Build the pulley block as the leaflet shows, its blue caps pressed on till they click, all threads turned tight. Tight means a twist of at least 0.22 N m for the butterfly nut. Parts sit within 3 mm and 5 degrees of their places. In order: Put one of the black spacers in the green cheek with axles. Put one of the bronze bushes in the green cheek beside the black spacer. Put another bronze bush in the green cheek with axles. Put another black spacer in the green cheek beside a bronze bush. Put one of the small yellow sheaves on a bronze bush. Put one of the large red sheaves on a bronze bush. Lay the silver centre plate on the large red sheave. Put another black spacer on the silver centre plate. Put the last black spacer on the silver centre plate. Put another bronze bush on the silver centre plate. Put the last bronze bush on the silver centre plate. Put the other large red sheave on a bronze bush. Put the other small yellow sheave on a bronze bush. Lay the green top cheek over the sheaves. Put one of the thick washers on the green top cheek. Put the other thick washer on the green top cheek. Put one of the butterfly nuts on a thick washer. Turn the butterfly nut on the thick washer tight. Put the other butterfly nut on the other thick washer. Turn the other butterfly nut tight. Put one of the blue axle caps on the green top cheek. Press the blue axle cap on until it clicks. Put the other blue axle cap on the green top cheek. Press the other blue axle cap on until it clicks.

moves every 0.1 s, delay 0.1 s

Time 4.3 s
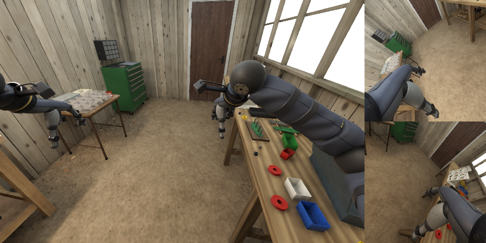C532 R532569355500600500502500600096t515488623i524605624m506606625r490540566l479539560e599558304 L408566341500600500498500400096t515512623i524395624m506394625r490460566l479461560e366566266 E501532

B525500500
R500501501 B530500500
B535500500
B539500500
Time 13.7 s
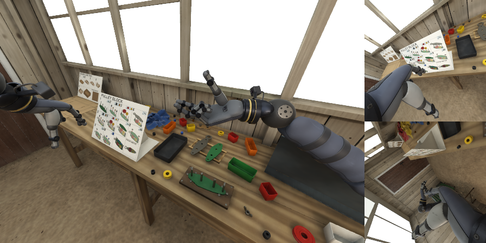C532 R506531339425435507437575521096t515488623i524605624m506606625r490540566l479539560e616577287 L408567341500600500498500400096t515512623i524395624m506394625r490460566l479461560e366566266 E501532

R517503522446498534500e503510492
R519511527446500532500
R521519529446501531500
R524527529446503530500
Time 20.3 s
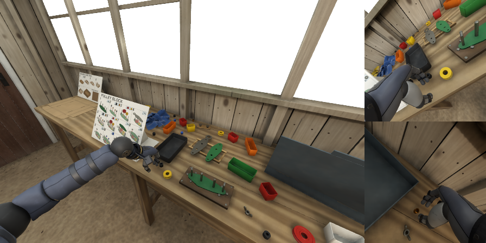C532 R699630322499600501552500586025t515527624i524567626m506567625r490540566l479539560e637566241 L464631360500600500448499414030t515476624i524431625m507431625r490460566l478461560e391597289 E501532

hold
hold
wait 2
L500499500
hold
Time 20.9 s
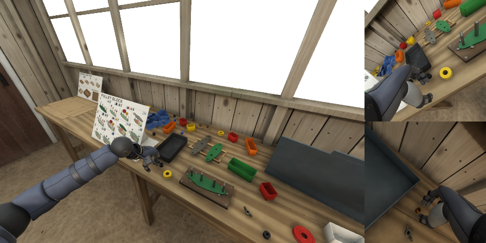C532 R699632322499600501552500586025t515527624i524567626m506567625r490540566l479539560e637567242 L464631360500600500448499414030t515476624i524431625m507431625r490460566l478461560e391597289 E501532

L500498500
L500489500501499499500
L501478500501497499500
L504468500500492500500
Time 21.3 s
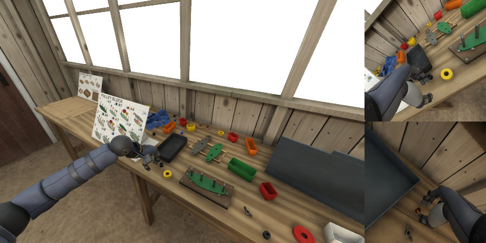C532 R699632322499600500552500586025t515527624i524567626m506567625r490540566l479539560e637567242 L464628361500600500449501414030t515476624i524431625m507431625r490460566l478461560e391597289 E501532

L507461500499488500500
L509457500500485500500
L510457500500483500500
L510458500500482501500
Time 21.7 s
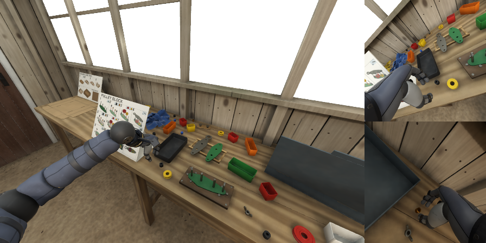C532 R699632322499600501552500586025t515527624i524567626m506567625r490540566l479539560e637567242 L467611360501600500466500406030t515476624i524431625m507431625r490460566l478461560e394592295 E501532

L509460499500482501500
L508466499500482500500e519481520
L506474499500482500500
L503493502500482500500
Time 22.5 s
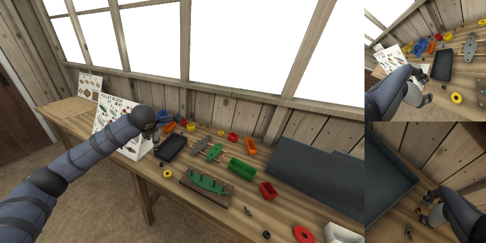C532 R699631322499600501552500586025t515527624i524567626m506567625r490540566l479539560e637567242 L471600363501600500520500402030t515476624i524431625m507431625r490460566l478461560e409585307 E501532

L501532511501482500500
L501533511500482500500
L501533511500482500500
L501534510500483501500e516510501
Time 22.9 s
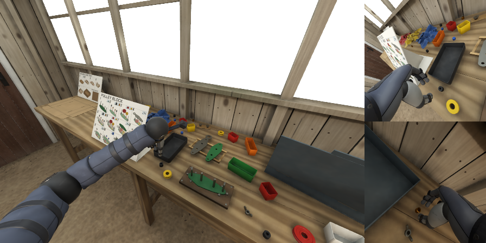C532 R699631322499600501552500586025t515527624i524567626m506567625r490540566l479539560e637567242 L472614368501600500546499411030t515476624i524431625m507431625r490460566l478461560e415591308 E501532

L501535509500485501500
L501531507501490500500
L500525503501494500500
L499514501
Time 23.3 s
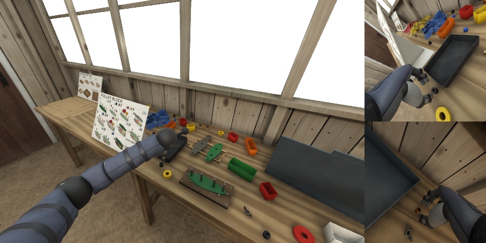C532 R699632322499600500552500586025t515527624i524567626m506567625r490540566l479539560e637567241 L472628371500600500562500421030t515476624i524431625m507431625r490460566l478461560e422596307 E501532

hold
hold
L500500499
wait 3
L500506500
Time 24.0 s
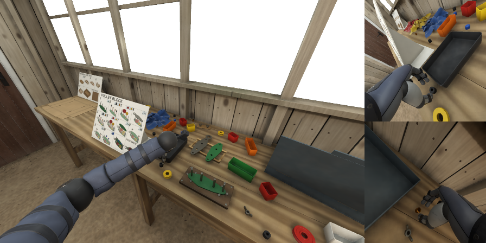C532 R699632322499600500552500586025t515527624i524567626m506567625r490540566l479539560e637567242 L472631371500600501563501422030t515476624i524431625m507431625r490460566l478461560e422598307 E501532

L500513500
L500517500499500500500
L500516500
L501514500
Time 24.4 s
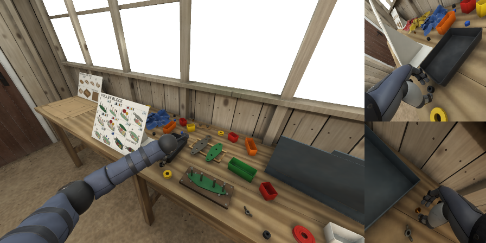C532 R699632322499600501552500586025t515527624i524567626m506567625r490540566l479539560e637567242 L472635371500600500563500422030t515476624i524431625m507431625r490460566l478461560e423600306 E501532

L500513499
L500508500
L500503500
hold
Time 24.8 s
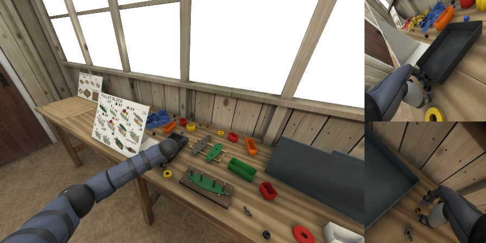C532 R699632322499600501552500586025t515527624i524567626m506567625r490540566l479539560e637567242 L473640371500600500563500422030t515476624i523431625m507431625r490460566l478461560e423602305 E501532

hold
Lt500500501
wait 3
L500500500
L501497501
L501497501t500501500
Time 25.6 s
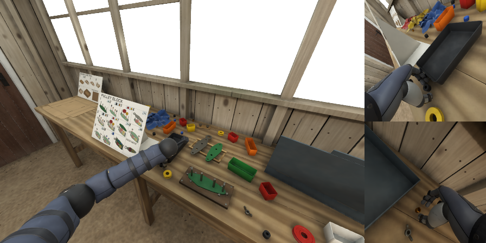C532 R699632322499600501552500586025t515527624i524567626m506567625r490540566l479539560e637567242 L473640371500600500563500422029t515475625i524431625m507431625r490460566l478461560e423602305 E501532

hold
hold
hold
Lt500494499i500503500m500504500
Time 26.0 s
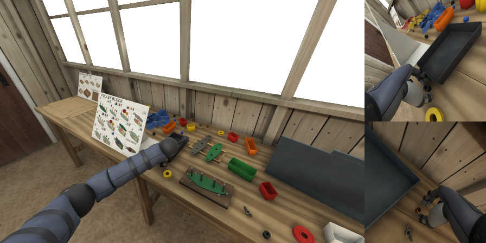C532 R699632322499600501552500586025t515527624i524567626m506567625r490540566l479539560e637567242 L473639371500600500563500422030t515476625i524431625m507431625r490460566l478461560e423602305 E501532

Li500504500
Lt500494500i500504500m500504500
Li500504500m500504500
Lt500497500i500504500m500504500
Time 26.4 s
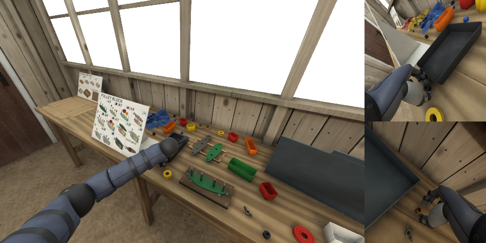C532 R699632322499600501552500586025t515527624i524567626m506567625r490540566l479539560e637567242 L473639371500600500563500422019t515470624i524435625m507436625r490460566l478461560e423602305 E501532

Lt500496500i500505500m500504500
Lt500495500i500505500m500505500
Lt500501500i500505500m499500500
Li500505500
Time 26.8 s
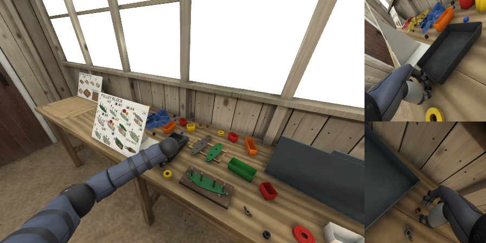C532 R699632322499600501552500586025t515527624i524567626m506567625r490540566l479539560e637567242 L473639371500600500563500422014t515468625i524440626m507438626r490460566l478461560e423602305 E501532

Lt500493498i500502499m499503499r500500499l501500499
Lt501486496i499502498m500506498r500500497l501500497
Lt501488497i499500499m500505499
L500498500i499503499m500505498r500500497l501500497
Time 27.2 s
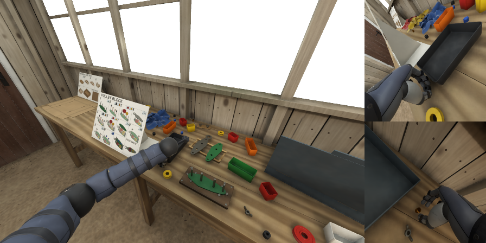C532 R699632322499600501552500586025t515527624i524567626m506567625r490540566l479539560e637567242 L473639371500600500563500422012t515467624i524441625m506438626r490460565l479461558e423602305 E501532

L500489500t501490497m500506497r500500497l501500497
L501478500500501500500m500507497r500500497e498488506
L504469503500504500500r500500497l500500498
L509464507500507500500r500500497l500500498
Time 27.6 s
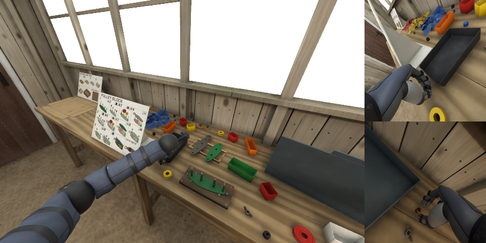C532 R699632322499600501552500586025t515527624i524567626m506567625r490540566l479539560e637567242 L473633371500600500562500421012t516466624i524441625m506438625r490460561l479461555e423599306 E501532

L517463512500512500500
L524464517500516500500t500491498r500499497l500499498
L528465520500517500500
L532466521500517499500
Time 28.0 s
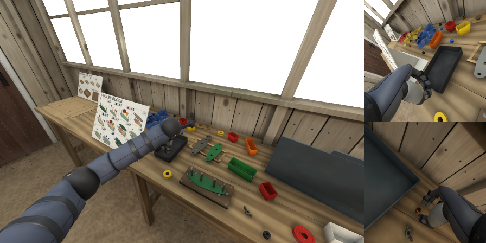C532 R699632322499600501552500586025t515527624i524567626m506567625r490540566l479539560e637567242 L482617377500600500546500411012t516467624i524441625m506438625r490460558l479460552e427591311 E501532

L535467517500513499500
L536470508501508500500t500489497r500499499l500499499e529476510
L534481485501506500500t499490497e518490504
L529494464501506500500r499498499l500499499e503498501
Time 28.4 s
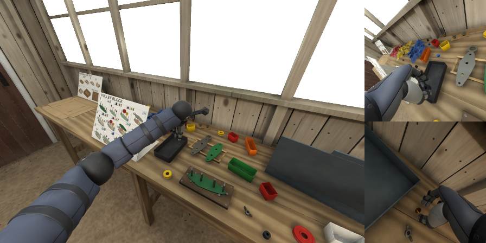C532 R699632322499600500552500586025t515527624i524567626m506567625r490540566l479539560e637567241 L496604382500600500530500405012t516467625i524441625m506438625r490459557l478459551e438581316 E501532

L523503452500507500500e492495501
L518506451500507500500t500488497i499504499m500508497e488488502
L516511455500506499500t500487495i499505498e490487502
R500500500 L514517462499505499500t501486495m500509496e493492501
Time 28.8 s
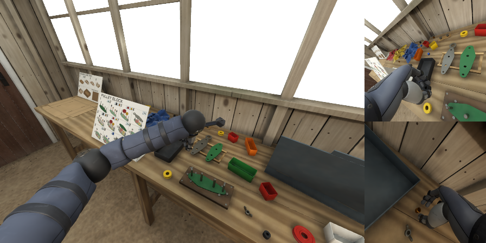C532 R699632322499600501552500586025t515527624i524567626m506567625r490540566l479539560e638567242 L507605363500600501520501402012t515466625i524441625m506438626r490458556l478459551e437578317 E501532

L510520474499504500500e496499500
L505521486t500489497i499504499m499508497
L501514494t500490497i499503499
Lt500491497m499507497
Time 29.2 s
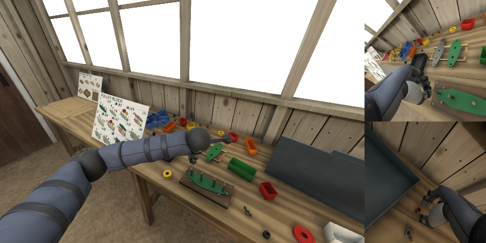C532 R699631322499600500552500586025t515527624i524567626m506567625r490540566l479539560e637567242 L510613353500600500516500401012t515466624i523441625m506438625r490458556l478459551e435577317 E501532

hold
Li500503499
hold
hold
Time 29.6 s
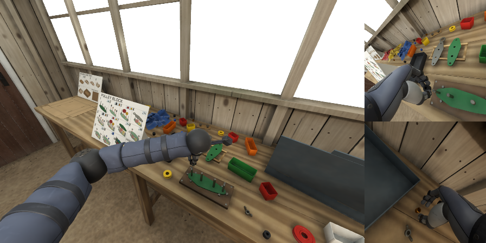C532 R699631322499600501552500586025t515527624i524567626m506567625r490540566l479539560e637567242 L510613353500600500516500401012t515467624i524441625m506439625r490458556l478459551e435578316 E501532

R499506501 L500508500
R499512501499500499500 L501516499
R499515501 L501517499
R500514501 L500514500
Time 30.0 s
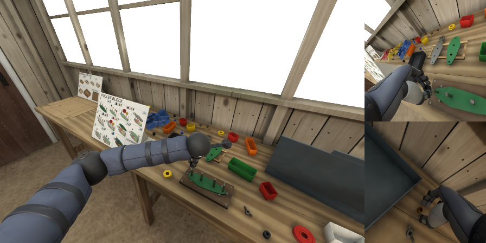C532 R699635323500600500552500586025t515527624i524567626m506567625r490540566l479539560e637568242 L511618353500600500516500401012t515467624i524441625m506439625r490458556l478459551e435580316 E501532

R500513500 L499513500
R500512500 L500515499
L500520500
R500503499i500501500 L500524500
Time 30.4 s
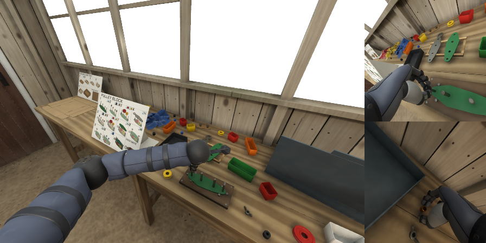C532 R699640323500600500552500585025t515527624i524566625m506567625r490540566l479539560e637571244 L511624353500600500516500401012t515467624i524441625m506439625r490458556l478459551e435583315 E501532

Ri500501500 L500525500e499509497
L500521500e499505498
R500503500i500501500 L500513500e499504498
hold
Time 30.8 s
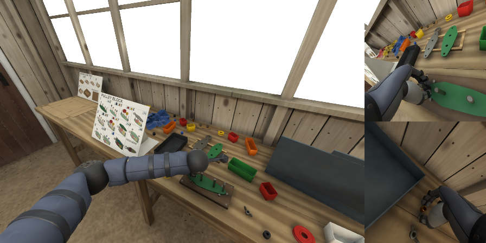C532 R699640323500600500552500585025t515527624i524567625m506567625r490540566l479539560e637571244 L511634353500600500516500401012t516467624i524441625m506439625r490458556l478459551e435587314 E501532

Rt500499500
Ri500501500
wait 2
R499500500t500499501
R499498500 Lt499491498
hold
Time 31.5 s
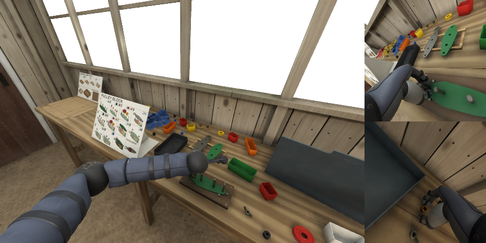C532 R699640323500600500552500586026t515527624i524567625m506567625r490540566l479539560e637571244 L511634353500600500516500401012t516467624i524441625m506439625r490458556l478459551e434588314 E501532

R500498500
hold
Lt499490497m500507497
hold
